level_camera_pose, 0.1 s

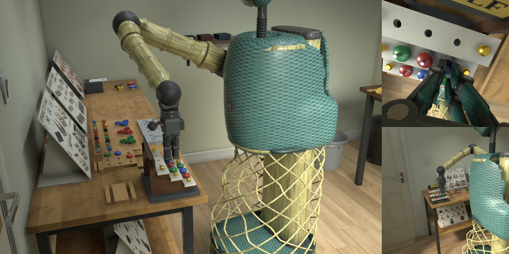R -87 605 1303, 0 100 -1, -27 1 96, 10. Base. Camera 711, -1 36 93, 100 3 0
R478651576500600499473501596010 B500500500

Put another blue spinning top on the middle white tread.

R478651576500600499473500596018
